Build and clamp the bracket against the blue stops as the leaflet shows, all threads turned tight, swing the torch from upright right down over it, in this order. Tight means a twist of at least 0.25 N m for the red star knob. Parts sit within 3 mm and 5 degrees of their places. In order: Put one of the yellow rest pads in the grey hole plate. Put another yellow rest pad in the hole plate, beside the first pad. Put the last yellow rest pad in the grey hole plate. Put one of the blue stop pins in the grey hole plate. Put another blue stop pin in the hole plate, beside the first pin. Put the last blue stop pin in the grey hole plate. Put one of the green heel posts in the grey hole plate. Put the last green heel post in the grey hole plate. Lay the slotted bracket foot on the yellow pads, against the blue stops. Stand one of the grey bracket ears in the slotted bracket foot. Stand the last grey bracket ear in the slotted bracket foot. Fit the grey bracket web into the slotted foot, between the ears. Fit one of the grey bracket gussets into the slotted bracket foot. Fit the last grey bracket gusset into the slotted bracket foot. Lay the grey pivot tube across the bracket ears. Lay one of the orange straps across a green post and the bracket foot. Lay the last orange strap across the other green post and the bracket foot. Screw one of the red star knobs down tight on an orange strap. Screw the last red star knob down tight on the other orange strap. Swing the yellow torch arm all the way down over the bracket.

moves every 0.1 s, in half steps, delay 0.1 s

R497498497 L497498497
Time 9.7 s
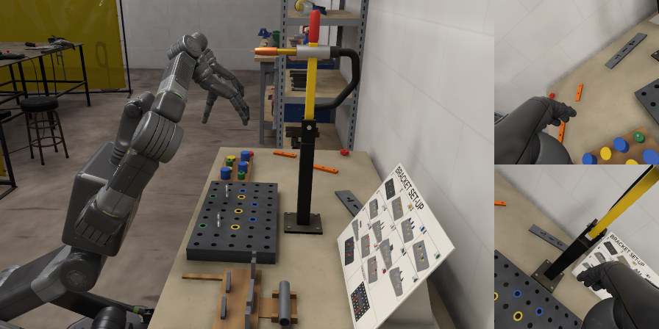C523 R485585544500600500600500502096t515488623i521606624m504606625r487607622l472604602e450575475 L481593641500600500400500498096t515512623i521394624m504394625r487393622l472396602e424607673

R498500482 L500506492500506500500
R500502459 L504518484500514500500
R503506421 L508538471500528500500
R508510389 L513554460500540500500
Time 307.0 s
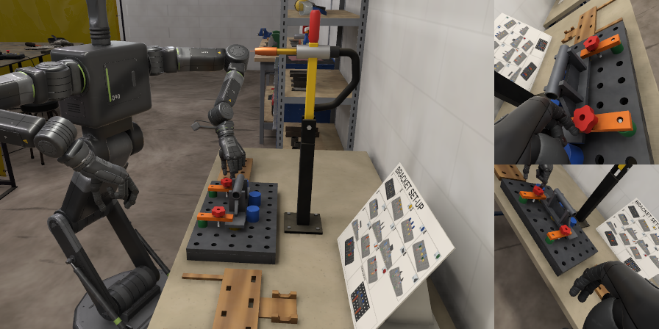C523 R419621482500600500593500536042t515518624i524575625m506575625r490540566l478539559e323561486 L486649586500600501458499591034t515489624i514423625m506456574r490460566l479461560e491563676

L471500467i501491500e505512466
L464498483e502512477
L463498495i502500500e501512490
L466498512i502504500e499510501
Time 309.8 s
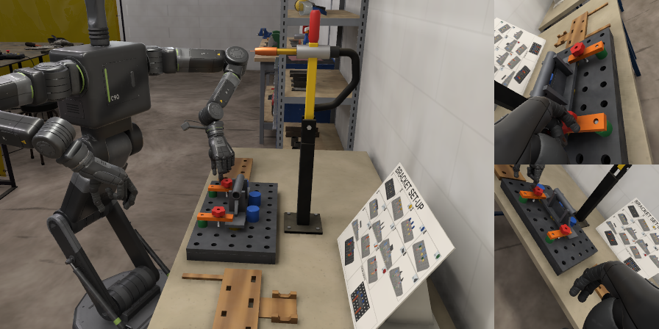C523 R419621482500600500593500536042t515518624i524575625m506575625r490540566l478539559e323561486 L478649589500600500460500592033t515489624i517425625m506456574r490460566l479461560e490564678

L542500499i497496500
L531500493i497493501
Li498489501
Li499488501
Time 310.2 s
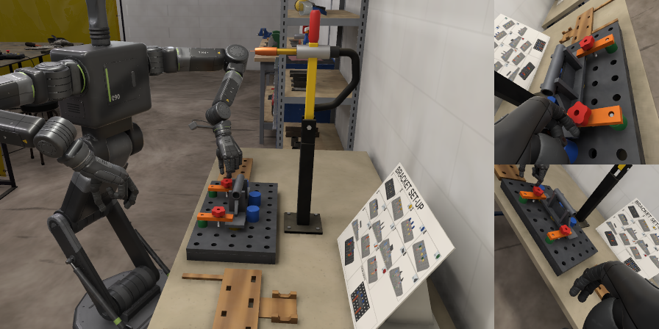C523 R419621482500600500593500536042t515518624i524575625m506575625r490540566l478539559e323561486 L483649589500600501459499591032t515489624i514427625m506456574r490460566l479461560e490563679

Li499487500
Li500486500
Li500486500
Li501487500
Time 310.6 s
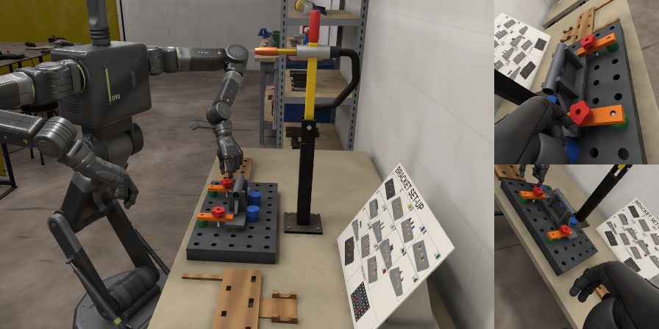C523 R419621482500600500593500536042t515518624i524575625m506575625r490540566l478539559e323561486 L484650590500600501458499591035t515489624i513421625m506456574r490460566l479461560e490563679

Li501488500
Li502489499
hold
Li503493499
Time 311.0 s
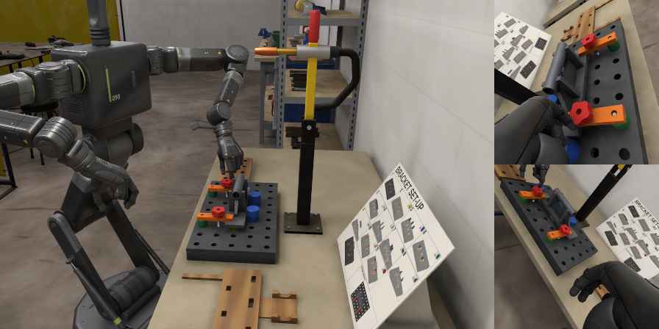C523 R419621482500600500593500536042t515518624i524575625m506575625r490540566l478539559e323561486 L484650589500600501458499591038t515489624i513414625m506456574r490460566l479461560e490563679

Li504495500
Li504496500
L498496490i504497500
L504496479i504498500
L506496467i504498501
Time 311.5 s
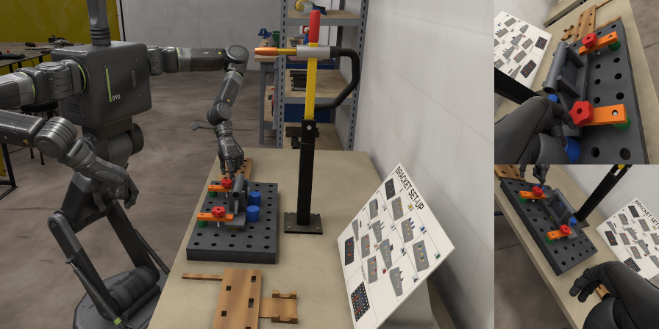C523 R419621482500600500593500536042t515518624i524575625m506575625r490540566l478539559e323561486 L485650589500600501457499590038t515489624i514415625m506456574r490460566l479461560e490563678

L502498460i504498501e509492462
L490498461
L479498467i503502500
L471498475i502503500
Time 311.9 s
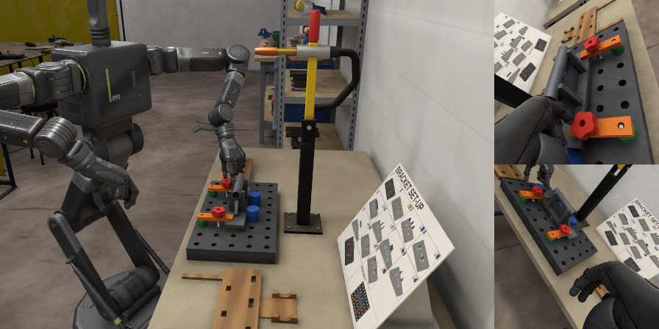C523 R419622481500600500593500536042t515518624i524575625m506575625r490540566l478539559e323561486 L485650582500600501458499591040t515489624i517412626m506456574r490460566l479461560e492563671

L466498490i501505500
L466498501i501505500
L468498514i500506500
L474500522i499507500
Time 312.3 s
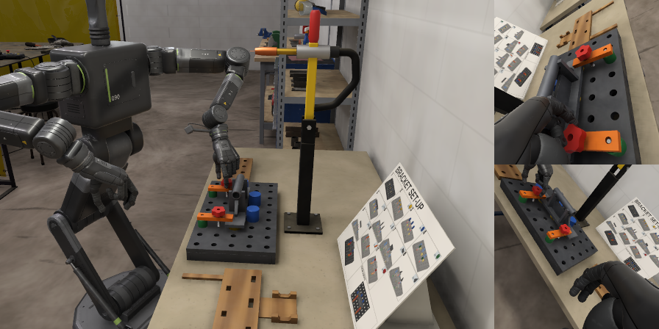C523 R419622481500600500593500536042t515518624i524575625m506575625r490540566l478539559e323561486 L480650580500600501459499591039t515489624i518413625m506456574r490460566l479461560e492564669

L482500530i498506500
L494500536i497507500
L507500539i499507500
L519500535i498506500e495488531
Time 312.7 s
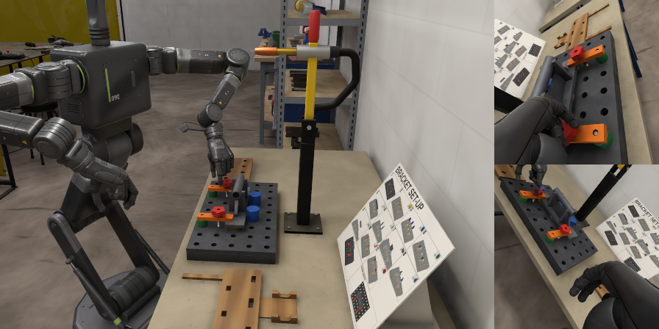C523 R419622481500600500593500536042t515518624i524575625m506575625r490540566l478539559e323561486 L476650584500600500459500591038t515489624i518416626m506456574r490460566l479461560e491566673

L532498527e497482527
L537498516i497500500e498484514
L543500504i497496500e499490504
L538500495i496493500e501490496
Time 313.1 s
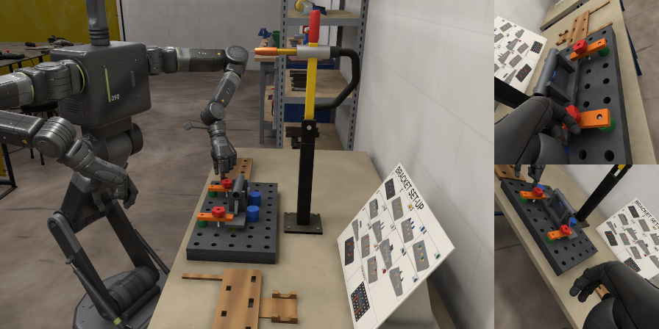C523 R419621482500600500593500537042t515518624i524575625m506575625r490540566l478539559e323561486 L479650589500600500460500591033t515489624i517426625m506456574r490460566l479461560e490564678

Li497490500e501496493
Li497487500
Li498487500
Li499486500
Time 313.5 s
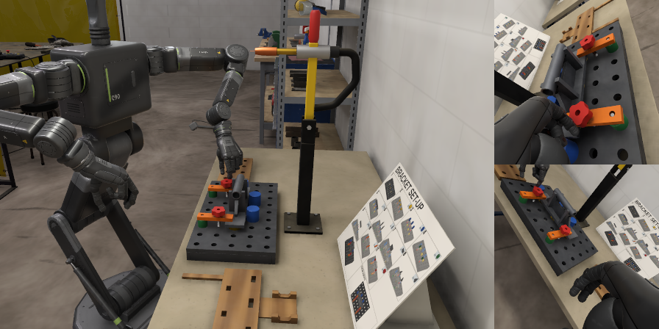C523 R419622482500600500593500536042t515518624i524575625m506575625r490540566l478539559e323561486 L484650589500600501459500591033t515489624i514426625m506456574r490460566l479461560e490563678

Li500486500
hold
Li501488499
Li502490499
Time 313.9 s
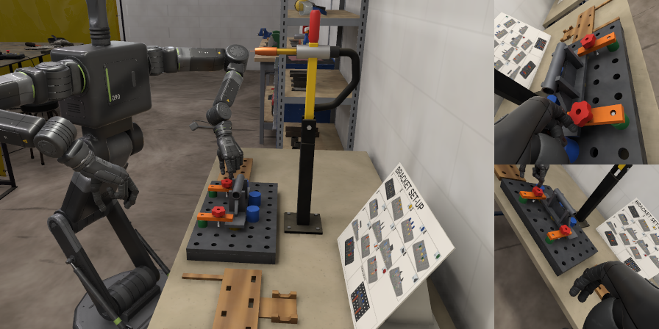C523 R419621482500600500593500536042t515518624i524575625m506575625r490540566l478539559e323561486 L484650590500600501458499591037t515489624i513418625m506456574r490460566l479461560e490563678

hold
Li503493500
hold
L501498487i504494500
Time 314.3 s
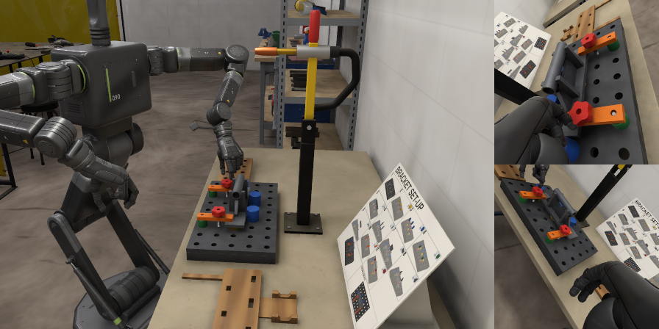C523 R419621482500600500593500536042t515518624i524575625m506575625r490540566l478539559e323561486 L484650590500600501458499591038t515489624i513415625m506456574r490460566l479461560e490563678

L508498477i504495500
L509498467i504495500
L502498460i504495500
L490496461i503496500
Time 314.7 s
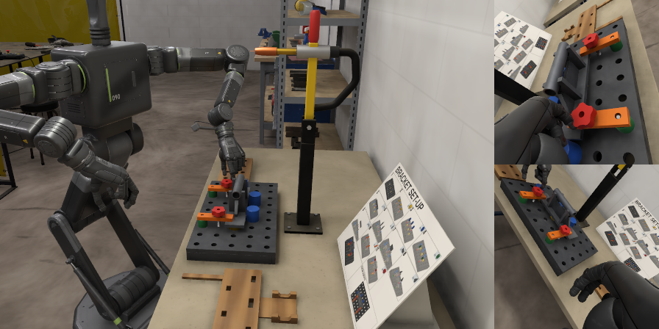C523 R419621482500600500593500536042t515518624i524575625m506575625r490540566l478539559e323561486 L486650586500600501458499591038t515489624i515415625m506456574r490460566l479461560e491563674

L478496465i503498500e506500462
L471498478i502502500
L467498488i501504501
L471494492i499505500
